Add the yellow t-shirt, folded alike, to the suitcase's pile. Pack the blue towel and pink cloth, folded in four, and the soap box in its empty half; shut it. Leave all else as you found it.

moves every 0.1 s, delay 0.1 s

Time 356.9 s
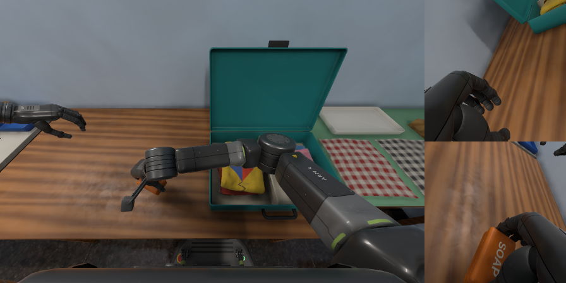C552 R445620303500600500411500546088t515496625i521599626m504599626r487598621l473597606e544582309 L373596341517598512421521443036t515479624i521428625m504428625r487427622l472426610e362553250 E500548

R520479505500504500500e512497503
R523479506500505500500
R527481507500506500500
R530481507500506500500t498513502r500496501
R533483508500507500500
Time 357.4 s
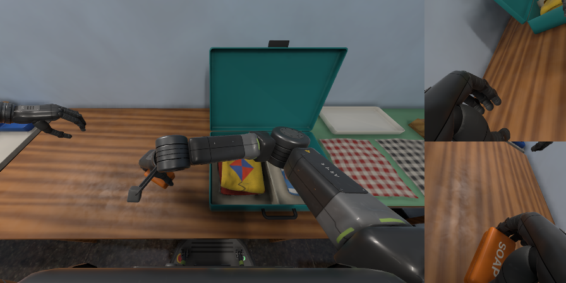C552 R457610306500600500416500554089t514495625i521599626m504599626r487598622l473597606e553580311 L373596341517598512421521443036t515479624i521428625m504428625r487427622l472426610e362553250 E500548

R534484509500507500500
R534488509500507499500
R533491509500507499500t500514502i500491501r501498500
R532494509500508500500
R532495510500508500500
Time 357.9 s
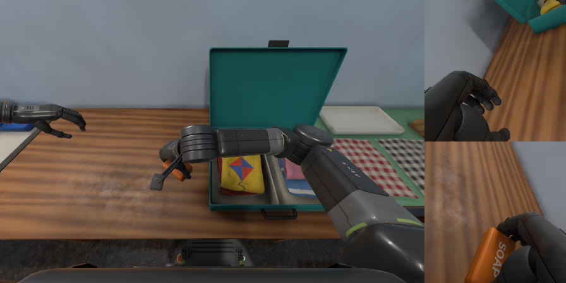C552 R473606311500600500423500564088t514495625i521598626m504599626r488599622l473597606e566578311 L373596341517598512421521443036t515479624i521428625m504428625r487427622l472426610e362553250 E500548

R533496510500508500500
R533496510500508500500t501513502m500497500r500496501
R533497510500509500500e528495494
R534497511500509499500
R534497511500509499500
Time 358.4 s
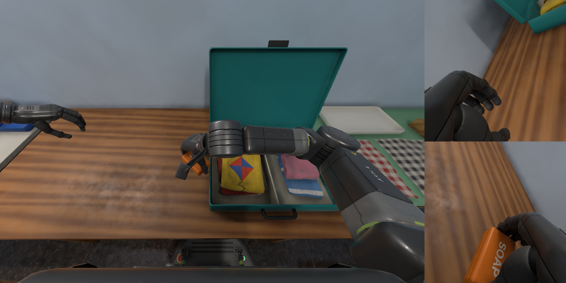C552 R487605315500600500432500574088t515495625i521598626m504598626r488598622l473597606e580577307 L373596341517598512421521443036t515479624i521428625m504428625r487427622l472426610e362554250 E500548

R535497511500510500500
R535498511500510500500r500498500
R535497512500510500500
R535497512500509500500
R535498512500510500500
